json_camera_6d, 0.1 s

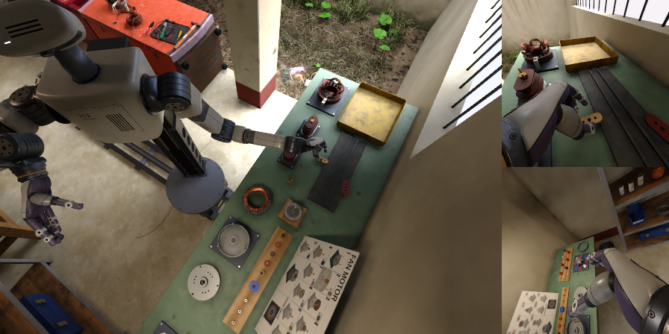R -486 148 600, 79 58 19, -60 80 5, 96, tips 15 -12 123, 21 106 124, 4 106 125, -13 107 122, -28 104 102. L 349 -60 1114, 52 59 62, -54 79 -29, 24, tips 15 -19 124, 15 -74 126, 6 -43 74, -10 -40 66, -21 -39 59. Base. Camera 1082, -5 -38 -92
{"right": {"position": [-0.486, 0.148, 0.600], "rotation": [0.117, 0.154, -0.981, -0.601, 0.798, 0.053], "gripper": 0.096, "thumb": [0.015, -0.012, 0.123], "index": [0.021, 0.106, 0.124], "middle": [0.004, 0.106, 0.125], "ring": [-0.013, 0.107, 0.122], "little": [-0.028, 0.104, 0.102]}, "left": {"position": [0.349, -0.060, 1.114], "rotation": [0.658, 0.179, -0.731, -0.540, 0.788, -0.294], "gripper": 0.024, "thumb": [0.015, -0.019, 0.124], "index": [0.015, -0.074, 0.126], "middle": [0.006, -0.043, 0.074], "ring": [-0.010, -0.040, 0.066], "little": [-0.021, -0.039, 0.059]}, "base": [0.000, 0.000, 0.000]}

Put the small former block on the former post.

{"right": {"position": [-0.486, 0.148, 0.600], "rotation": [0.117, 0.154, -0.981, -0.601, 0.798, 0.053], "gripper": 0.096, "thumb": [0.015, -0.012, 0.123], "index": [0.021, 0.106, 0.124], "middle": [0.004, 0.106, 0.125], "ring": [-0.013, 0.107, 0.122], "little": [-0.028, 0.104, 0.102]}, "left": {"position": [0.350, -0.054, 1.126], "rotation": [0.659, 0.179, -0.731, -0.540, 0.788, -0.294], "gripper": 0.025, "thumb": [0.015, -0.019, 0.124], "index": [0.015, -0.074, 0.126], "middle": [0.006, -0.043, 0.074], "ring": [-0.010, -0.041, 0.066], "little": [-0.021, -0.039, 0.059]}, "base": [0.000, 0.000, 0.000]}
